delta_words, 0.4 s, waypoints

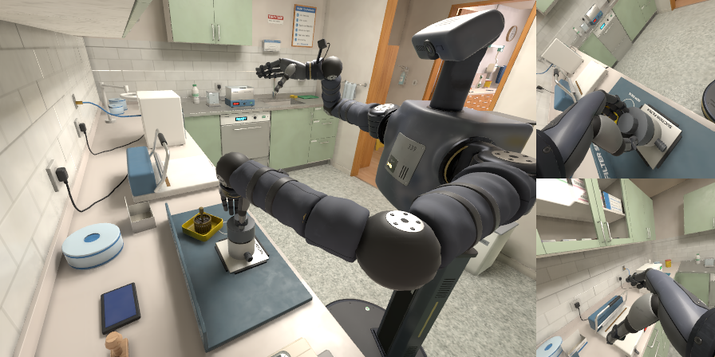R 3 85 925, -79 51 -33, -57 -43 70, 96, tips 15 -12 123, 21 106 124, 4 106 125, -13 107 122, -28 104 102. L -58 410 548, 0 100 -1, 13 -1 -99, 48, tips 15 -15 124, 21 -78 125, 4 -79 126, -12 -78 122, -27 -81 109. Camera 550, 2 46 89, 100 -4 0

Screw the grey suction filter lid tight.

R down 1 away 1 tipaway 0 L away 1 tipaway 1 ccw 36t500501500i500500500m500500500r500500500l500500500
